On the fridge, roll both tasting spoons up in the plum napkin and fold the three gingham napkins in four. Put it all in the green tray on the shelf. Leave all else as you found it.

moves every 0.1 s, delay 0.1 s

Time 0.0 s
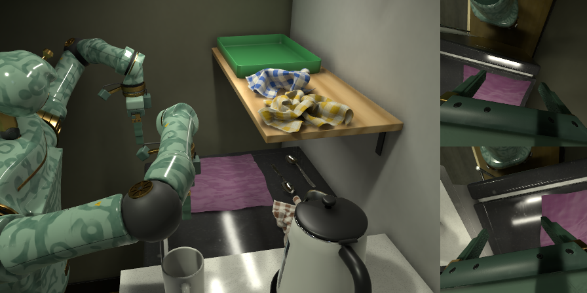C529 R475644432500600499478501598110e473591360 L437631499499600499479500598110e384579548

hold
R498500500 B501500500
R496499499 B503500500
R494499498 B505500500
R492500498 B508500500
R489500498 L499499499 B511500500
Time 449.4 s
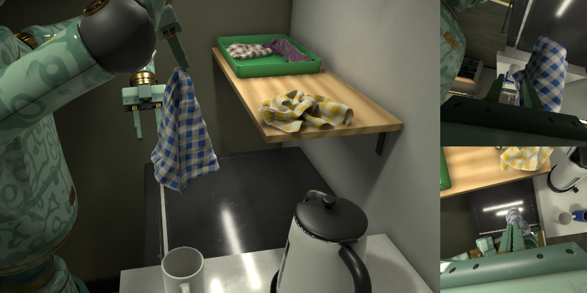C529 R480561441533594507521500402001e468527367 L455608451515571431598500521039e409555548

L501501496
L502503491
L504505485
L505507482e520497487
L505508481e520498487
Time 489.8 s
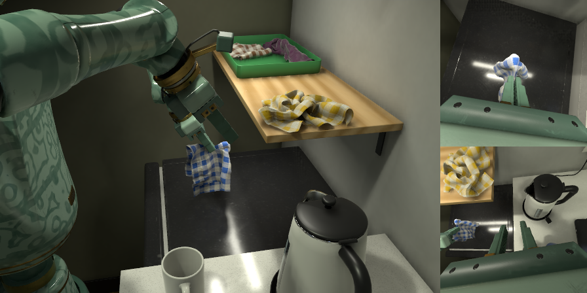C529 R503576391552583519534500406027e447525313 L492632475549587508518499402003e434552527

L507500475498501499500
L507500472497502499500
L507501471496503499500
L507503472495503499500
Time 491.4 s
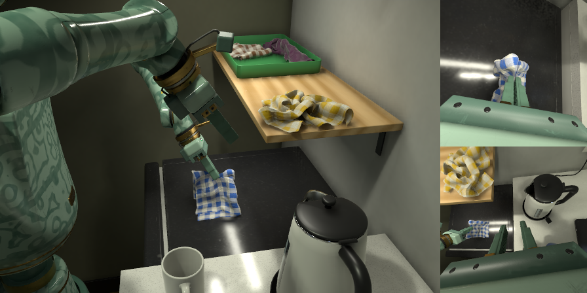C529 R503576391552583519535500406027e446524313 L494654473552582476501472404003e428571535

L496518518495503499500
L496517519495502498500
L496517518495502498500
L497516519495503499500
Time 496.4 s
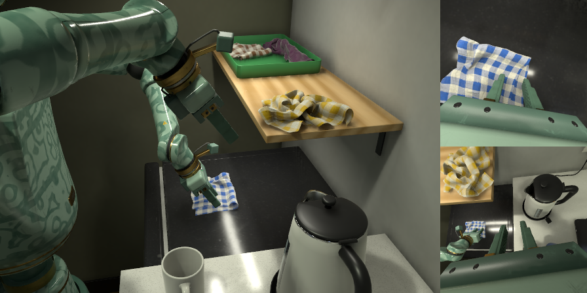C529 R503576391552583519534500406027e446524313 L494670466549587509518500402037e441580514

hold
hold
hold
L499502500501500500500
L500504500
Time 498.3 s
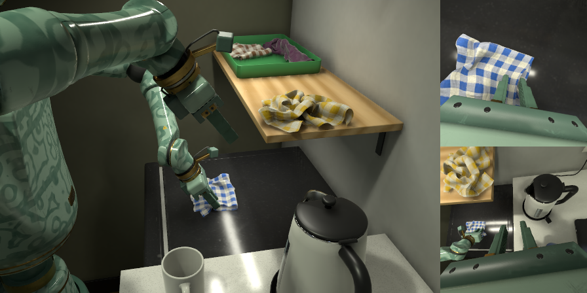C529 R502576391552583519534500406027e446524313 L494671466550586511519501402023e442581513

hold
hold
hold
L499502500500500500494
hold
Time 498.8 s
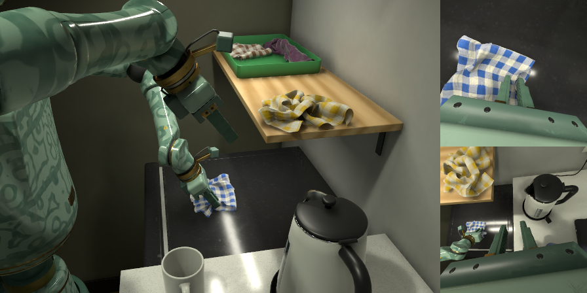C529 R502576391552583519534500406027e446524313 L494671466549586511519502402009e442581513

hold
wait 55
L499495500
L499488500499501500500
L500479501498501500495
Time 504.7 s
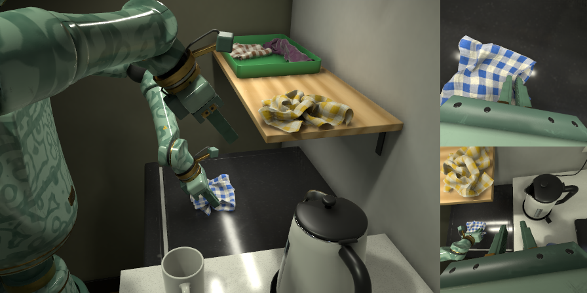C529 R503576391552583519534500406027e446524313 L494670466549586511519502402008e441580514

L499473502
L498472504
L498472505
L498472506e497477509
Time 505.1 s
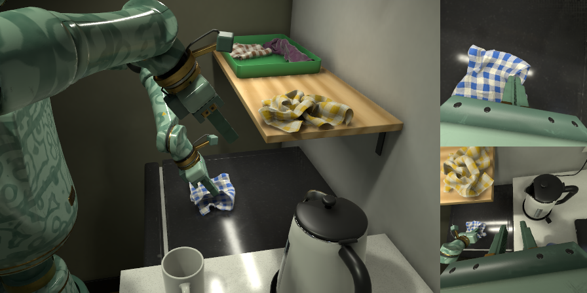C529 R503576391552583519534500406027e446524313 L494659467549587509518500402002e441572518

L499470505
L499471505
L498472504
L499474503
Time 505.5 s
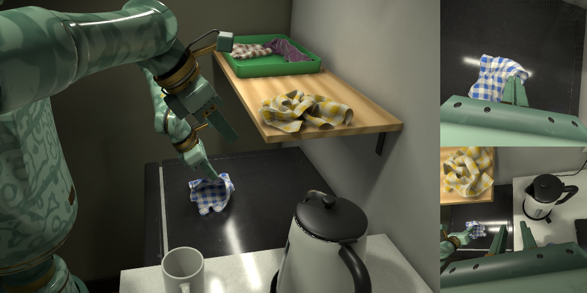C529 R503576391552583519534500406027e447524313 L493647469549587509518500402002e439563521

L499478502
L499483501
L499488501
L500494501
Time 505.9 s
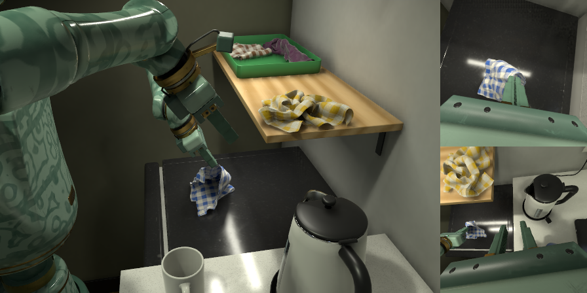C529 R503576391552583519534500406027e447524313 L493639470549587509518500402002e438558523

hold
L500499500
hold
hold
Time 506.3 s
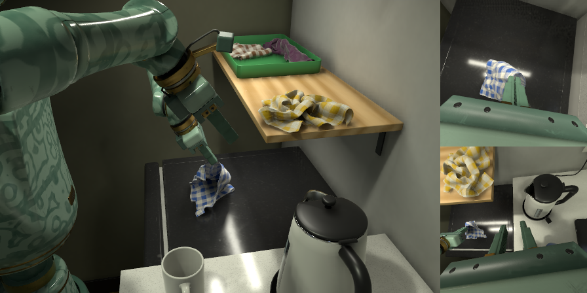C529 R503576391552583519534500406027e447524313 L493638470549587509518500402002e438558523

hold
L498494500500501500500
L497487501500503500500
L496480502500504500500
L495476502500505500500
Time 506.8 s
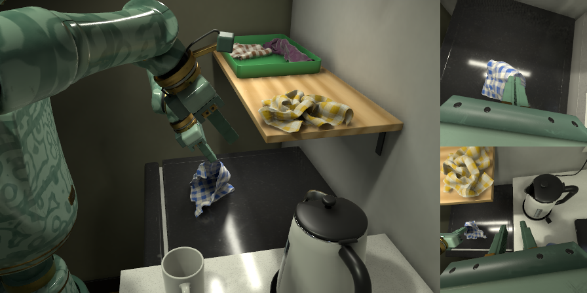C529 R503576391552583519535500406027e447524313 L492634471549587508515500401002e436555525

L494473502500506500500
L494472502500507500500
L494473502500507500500
L493473502500507500500
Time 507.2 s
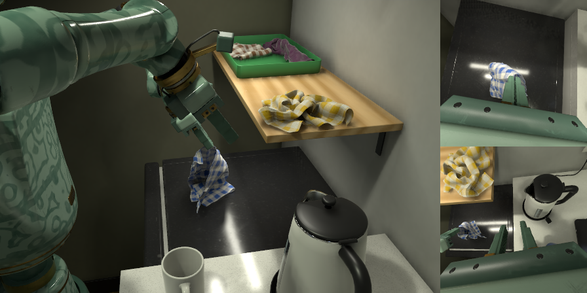C529 R503576391552583519535500406027e447524313 L490623471550587503507500400002e431548530

L493473502500508501500
L493474502500509501500
L493474501501510501500
L492473501501511502500
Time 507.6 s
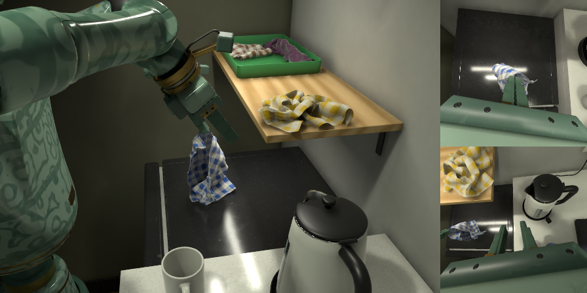C529 R503576391552583519535500406027e447524313 L488612472549587497494500400002e425543534

L492473501500511502500
L492473500500510502500
L492474500500510502500e487487505
L492474500500510501500
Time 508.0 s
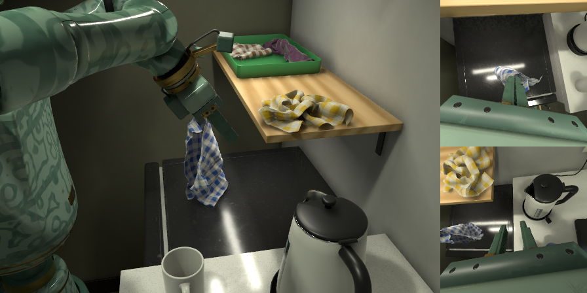C529 R503576391552583519535500406027e447524313 L484601472546588490479500402002e420538537

L493474500500511501500
L493474500501511501500
L494475500501510501500
L494479499500508501500
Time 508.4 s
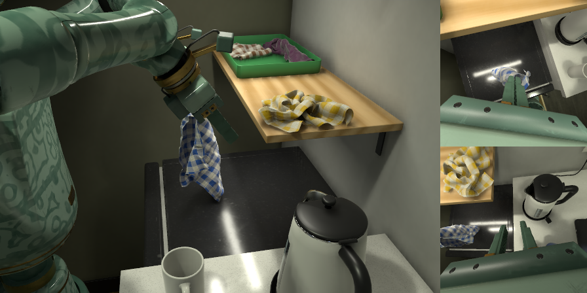C529 R503576391552583519534500406027e447524313 L482590473543589484464500407002e415535539

L496484499500506501500
L497489500500504500500
L498495500500502500500
L499498500500501500500
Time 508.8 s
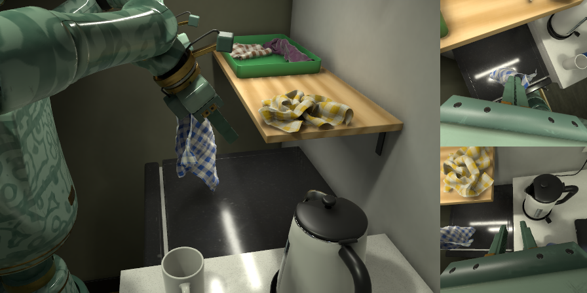C529 R503576391552583519534500406027e447524313 L480584472541589480457500410002e413534540

hold
hold
hold
hold
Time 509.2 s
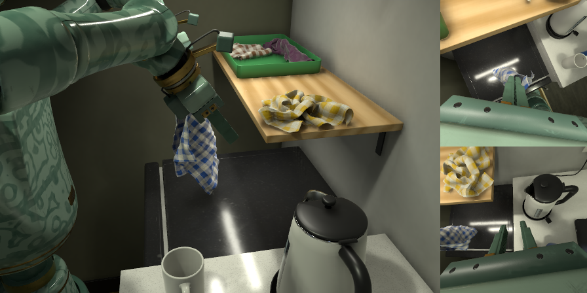C529 R503576391552583519534500406027e447524313 L480584472541589480457500410002e413534540

hold
hold
hold
hold
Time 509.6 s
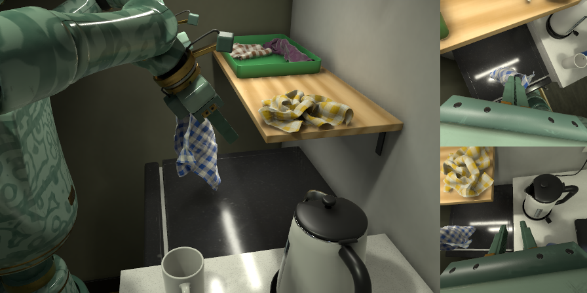C529 R503576391552583519534500406027e447524313 L480584472541589480457500410002e413534540

hold
hold
hold
hold
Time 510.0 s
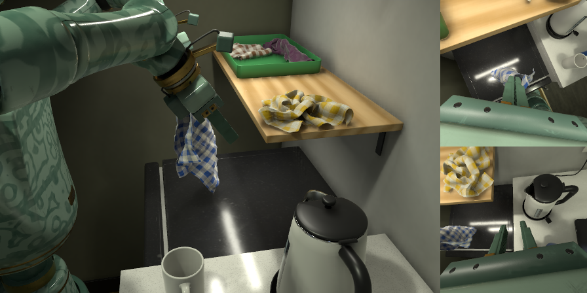C529 R503576391552583519534500406027e447524313 L480584472541589480457500410002e413534540

hold
hold
hold
hold
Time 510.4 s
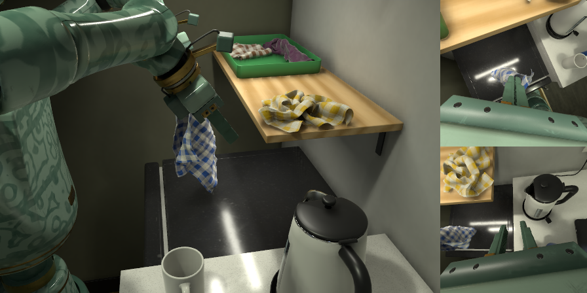C529 R503576391552583519534500406027e447524313 L480584472541589480457500410002e413534540

hold
hold
hold
hold
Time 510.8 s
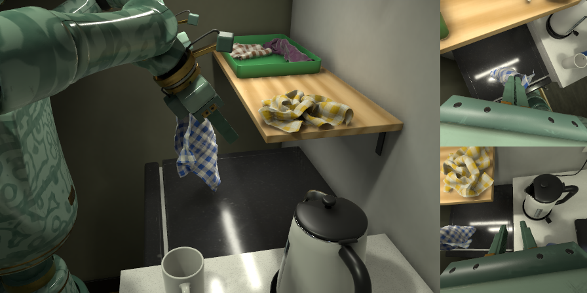C529 R503576391552583519534500406027e447524313 L480584472541589480457500410002e413534540

hold
hold
hold
hold
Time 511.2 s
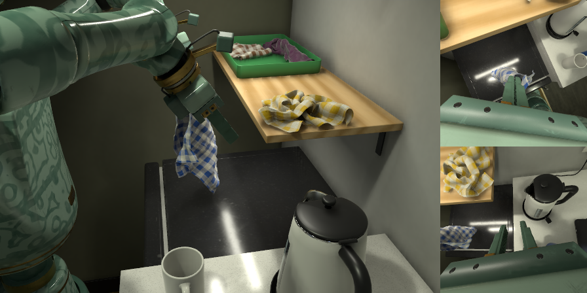C529 R503576391552583519534500406027e447524313 L480584472541589480457500410002e413534540

hold
hold
hold
hold
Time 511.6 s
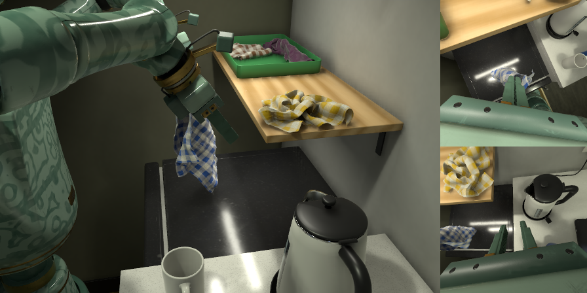C529 R503576391552583519534500406027e447524313 L480584472541589480457500410002e413534540

hold
hold
hold
hold
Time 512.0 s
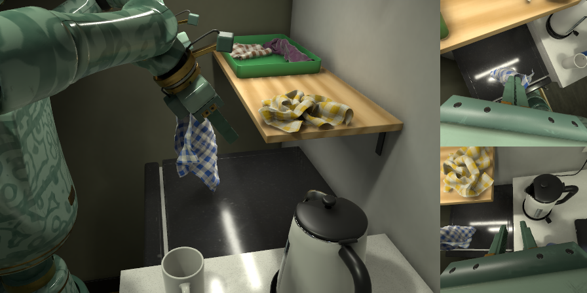C529 R503576391552583519534500406027e447524313 L480584472541589480457500410002e413534540

hold
hold
hold
hold
